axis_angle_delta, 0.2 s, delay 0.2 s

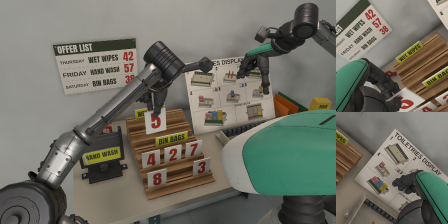R 477 -169 296, 0 0 -100, 100 0 0, 96, tips 15 -12 123, 21 106 124, 4 106 125, -13 107 122, -28 104 102. L 489 142 257, 10 0 -100, -99 5 -10, 0, tips 15 -38 124, 24 -53 126, 6 -52 125, -10 -43 56, -22 -42 51. Base. Camera -27 321 598, 78 -33 -53, -38 -92 1

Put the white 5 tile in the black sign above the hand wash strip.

right position: 0.0 0.0 0.0
left position: 5.2 9.0 0.8; rotation: 0.91 -0.41 -0.03 1.2; thumb: 0.2 -1.3 -0.5; index: -0.2 0.6 -0.2; middle: 0.0 0.6 -0.3; ring: 0.0 0.0 0.0; little: 0.0 0.0 0.0
